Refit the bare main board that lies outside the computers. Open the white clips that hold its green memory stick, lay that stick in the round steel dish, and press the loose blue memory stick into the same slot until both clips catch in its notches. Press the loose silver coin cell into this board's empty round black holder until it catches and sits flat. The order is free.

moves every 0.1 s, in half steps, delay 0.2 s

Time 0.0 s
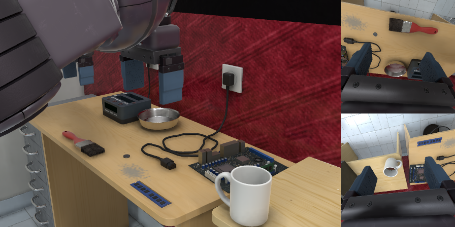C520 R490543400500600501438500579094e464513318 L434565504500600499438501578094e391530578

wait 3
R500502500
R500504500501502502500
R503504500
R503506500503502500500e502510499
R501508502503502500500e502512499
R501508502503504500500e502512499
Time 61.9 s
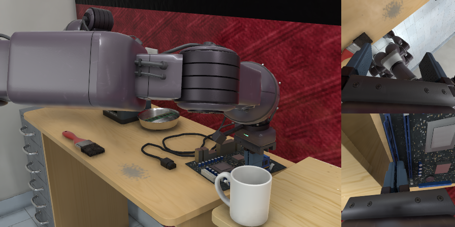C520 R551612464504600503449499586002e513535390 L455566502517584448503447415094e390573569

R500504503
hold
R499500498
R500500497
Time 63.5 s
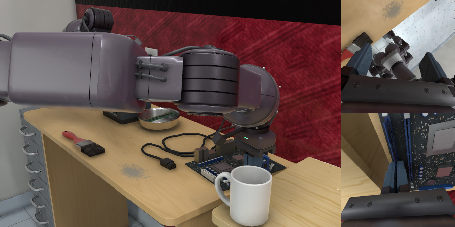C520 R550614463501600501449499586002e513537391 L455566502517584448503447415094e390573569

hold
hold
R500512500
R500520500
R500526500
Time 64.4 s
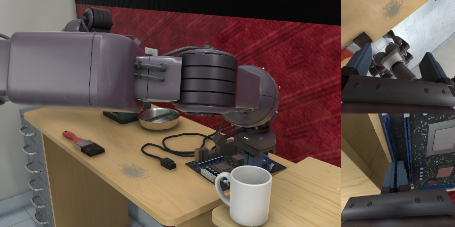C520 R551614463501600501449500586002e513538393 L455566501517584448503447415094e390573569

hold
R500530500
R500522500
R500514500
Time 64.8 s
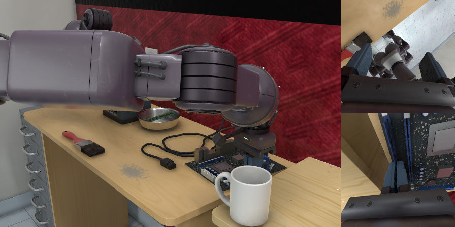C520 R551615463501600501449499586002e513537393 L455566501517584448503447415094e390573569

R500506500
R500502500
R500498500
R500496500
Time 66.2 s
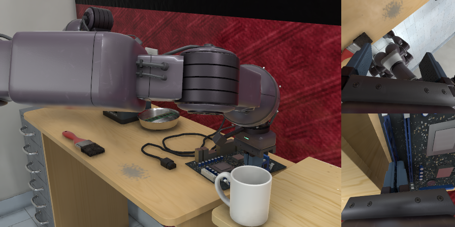C520 R551614464501600501449500586003e513536392 L455565502517584448503447415094e390573569

R502500499
R504482499
R512462503498500501484
R533466517497500500500
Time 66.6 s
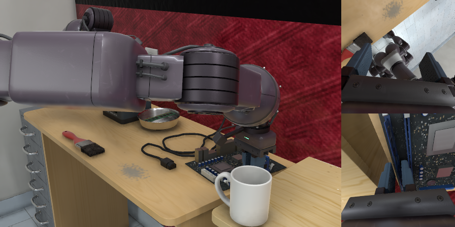C520 R551614464500600501449499586016e513536392 L455565502517584448503447415094e390573569

R555486528493500498500
R568500539492500496500e502516582
R571500539492500493500e498516590
R560504535494500495500e495522585
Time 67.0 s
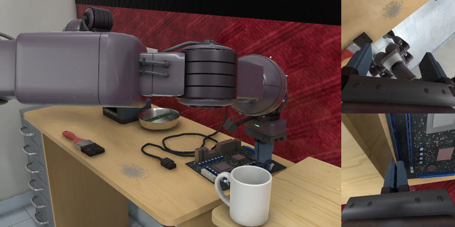C520 R560608468501600498449502586000e514536398 L455566502517584448503447415094e390573569

R545520526495500496500e492530575
R527540515
R511542504
R498534497
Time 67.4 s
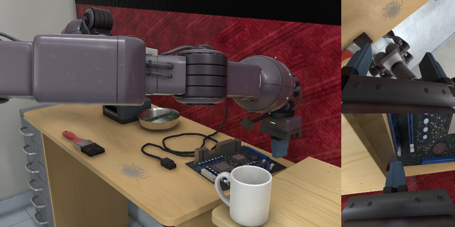C520 R571611475503600493449507586000e513541416 L456566502516584448503447415094e390573569

R492530496
R495528496
R499526498500500497500
R500516500505500491500
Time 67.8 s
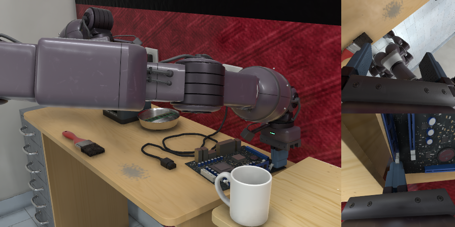C520 R571617475504600494449508586000e512545419 L455565502517584448503447415094e390573569

R499514498509500483500
R500516497511500479500
R500516497513500477500
R500518497514500476500e507486457
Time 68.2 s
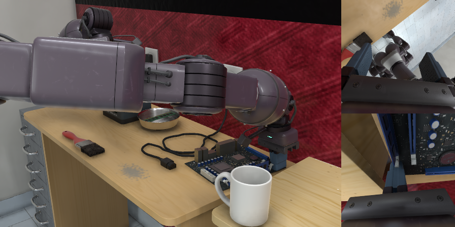C520 R571618474513599499450508586000e512545414 L455565502517584448503447415094e390572569

R500520497513500477500
R500522497511498479500
R499524498511498479500
R498524497511500479500
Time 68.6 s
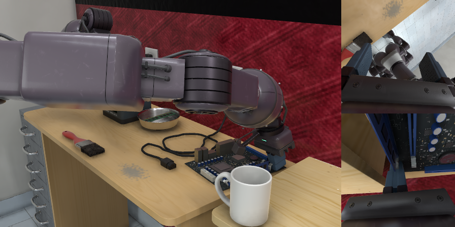C520 R571617474530595508452507587000e513541405 L455566502517584448503447415094e390573569

R496526495511500481500
hold
hold
hold
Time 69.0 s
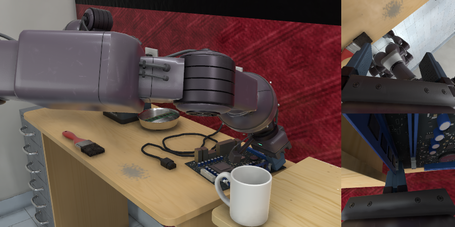C520 R571617475542589516452507588000e514540399 L455566502517584448503447415094e390573569

R496526495
R499516496492500509500
R500504497487500520500
R500488497487500525500
R498472497488498530500
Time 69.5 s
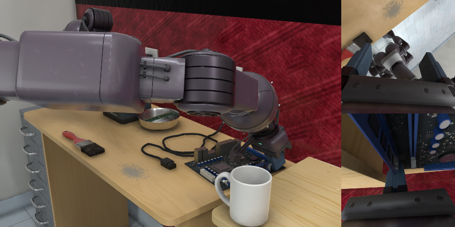C520 R571617474538591513452507587000e514540400 L455566502517584448503447415094e390573569

R490460497490498533500
R486464498491498535500
R488474497490498533500
R489478499491500527500
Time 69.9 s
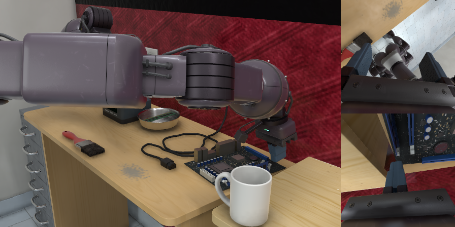C520 R569610474516598506450503586000e514539404 L455565502517584449503447415094e390572569

R493486498495500516500
hold
hold
hold
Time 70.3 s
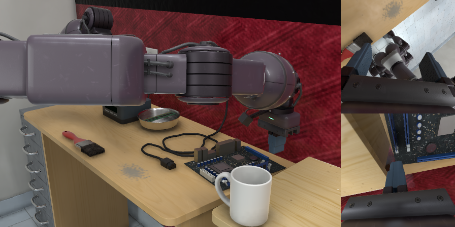C520 R568606473500600501449499586000e514538409 L455565502517584448503447415094e390572569

R500502500
Re500492503
hold
hold
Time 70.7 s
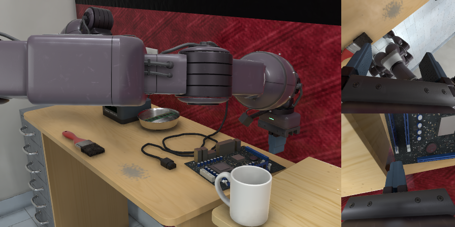C520 R568606473500600501449499586000e514538409 L455565502517584448503447415094e390573569

R477506487
R455506474
R439506464
R431506460
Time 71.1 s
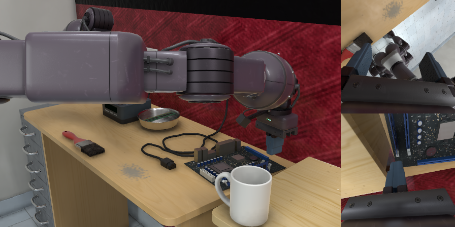C520 R564606471500600501449499586000e514537407 L456566502517584448503447415094e390573569

R427508458501502502500
R427508458e491476436
R425508459
R425506459
